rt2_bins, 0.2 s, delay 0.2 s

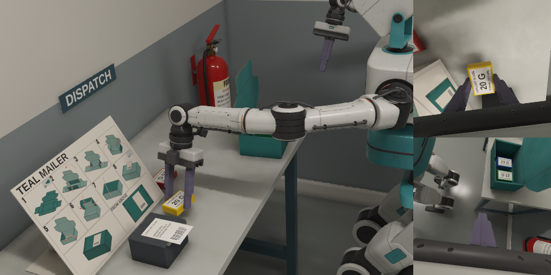R 370 -262 985, 13 43 -90, 99 0 14, 0. L 580 531 854, 4 26 -97, -99 16 0, 56. Base. Camera -100 1562 1698, 43 -78 -47, -89 -44 -9

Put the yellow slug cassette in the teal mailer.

0 128 128 128 128 128 128 255 102 94 142 128 128 102 152 128 128 128
